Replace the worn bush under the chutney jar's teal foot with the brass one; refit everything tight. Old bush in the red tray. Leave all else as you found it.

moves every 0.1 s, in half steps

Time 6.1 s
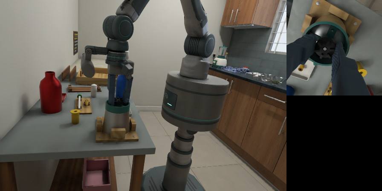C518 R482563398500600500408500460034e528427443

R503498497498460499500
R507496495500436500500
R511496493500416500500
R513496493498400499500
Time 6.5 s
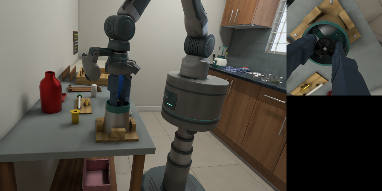C518 R483563397500600500433500426034e529427442

R514496495499390499500
R518496499500386500500
R518496502500386500500
R519496506500386498500
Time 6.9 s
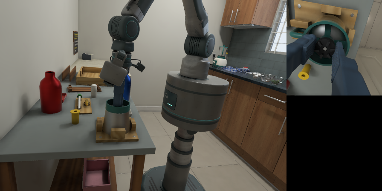C518 R487563396499600500509500400034e531426441

R517496508500384498500
R515498511501384498500
R513498514501386498500
R511498518501386499500
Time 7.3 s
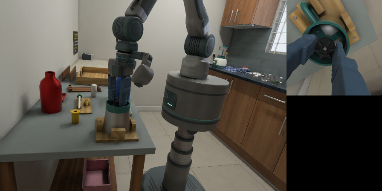C518 R490563397500600500581500441034e532425442

R507496520502386499500
R504498520502384499500
R500498520500384498500
R496498520500386500500
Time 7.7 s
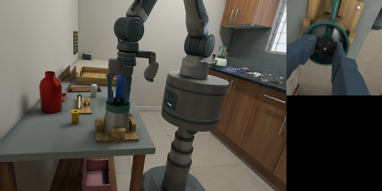C518 R490563401500600499595500532034e532424444

R494498517500386500500
R491498516502384501500
R488498513503384500500
R485498510502386499500
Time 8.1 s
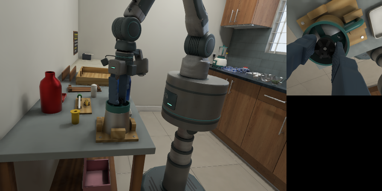C518 R488563404500600499539500592034e531424446

R484498509500388500500
R485498505501394502500
R486498501500406502500
R490498499500426502500
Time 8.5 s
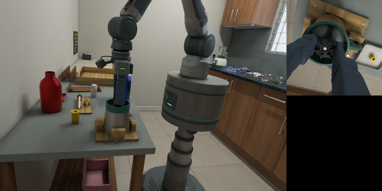C518 R485563404501600499467501594034e530424446

R494498500500448500500
R497498501502472501500
hold
hold
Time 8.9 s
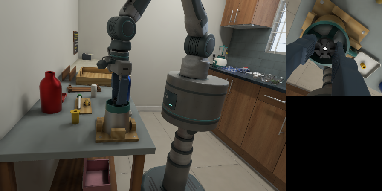C518 R484563404500600500451501587034e529425446

R501498503500500500511
hold
hold
hold
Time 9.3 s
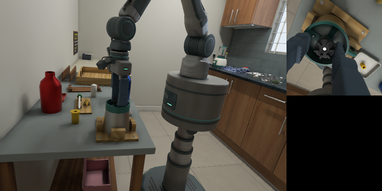C518 R484563404500600500451501587045e529425446

R502496504500504500500
R502496508500518500500
R502496513502538501500
R508498511502564501500
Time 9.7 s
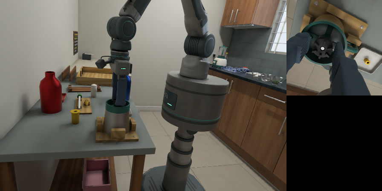C518 R484563405500600500469500595045e529425446

R517498507499586502500
R522498503500602502500
R522496500500610500500
R519498493500616500500
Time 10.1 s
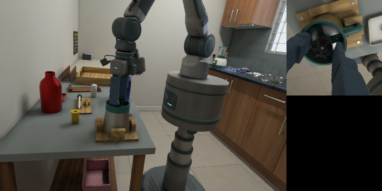C518 R488563405500600500543500590045e531423446

R518498490500616500500
R515498486500616500500
R513496485500616500500
R507496483500618500500
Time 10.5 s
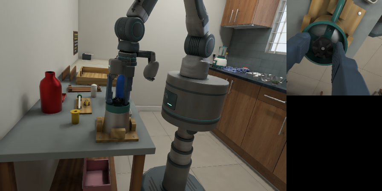C518 R491563401500600500596500527045e533423444

R503498482499618502500
R501498482500616502500
R497498482498616500500
R489496484498616501500
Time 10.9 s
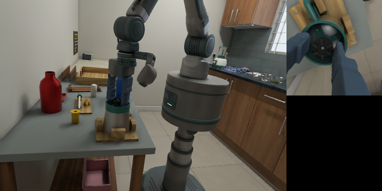C518 R491563397500600500583500444045e533425442

R485496488500616500500
R484496490500616500500
R484498495499616502500
R480498499499616502500
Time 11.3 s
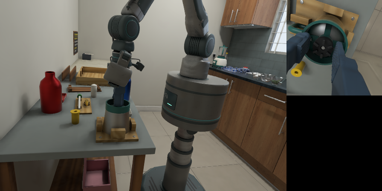C518 R487563395500600500512500401045e531427441

R481498504500618502500
R480496508500618502500
R482496512500616502500
R485498515500616500500
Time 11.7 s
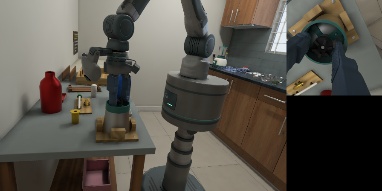C518 R482563396500600500432500426045e529428442

R489498518500616500500
R491496522500616503500
R496496523501614503500
R502498521500606500500
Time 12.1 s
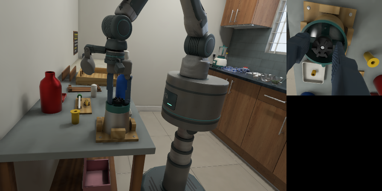C518 R481563400500600500400500502045e528427444

R502498518500594500500
R506498515500574500500
R507496510501554502500
R509496505501530502500
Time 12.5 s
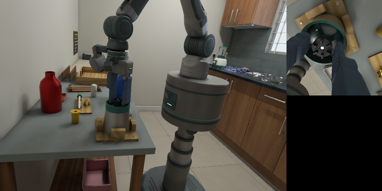C518 R482563403500600500413500550045e528426445

R507498501500510500484
hold
hold
hold
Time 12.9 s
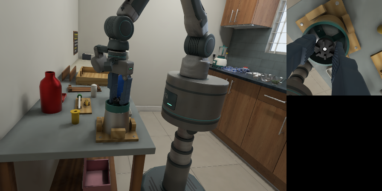C518 R482563402500600500414500551034e528426445

hold
hold
R504496502500500500494
hold
hold
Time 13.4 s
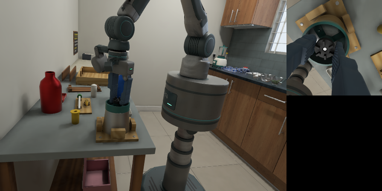C518 R482563402499600500414499551034e529426445

hold
hold
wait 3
R498496501499480498500
R498494497499458498500
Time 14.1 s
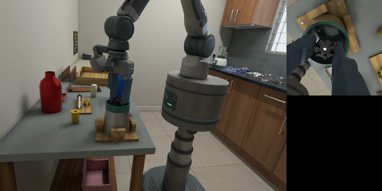C518 R482563402500600500411500546034e528426445

R498496492500434500500
R498496490500416500500
R501494487500400500500
R503494488498390498500
